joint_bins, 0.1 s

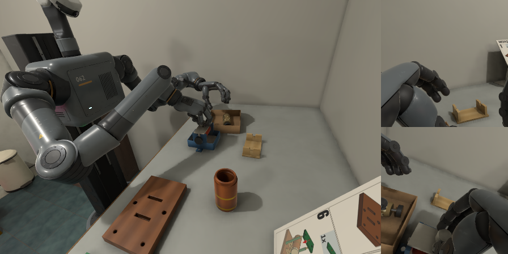R joints 50 34 -41 111 -152 85 -104, 543 48 895, 14 31 -94, 99 -14 10, 16, tips 17 30 123, 25 62 124, 6 64 124, -14 43 57. L joints 2 28 -6 128 41 -47 29, 579 158 931, 38 -63 -67, -87 -1 -49, 50, tips 16 -13 123, 27 -80 125, 6 -80 125, -16 -80 121. Torso joints 555. Base. Camera 733 -526 1204, -34 81 -48, 94 33 -11

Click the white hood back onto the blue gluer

128 128 128 128 128 128 128 4 126 116 135 129 134 130 128 135 131 128 128 128 128 128 128 128 128 128 128 133 128 128 128 128 128 128 128 128 128 128 128 128 128 128 128 128
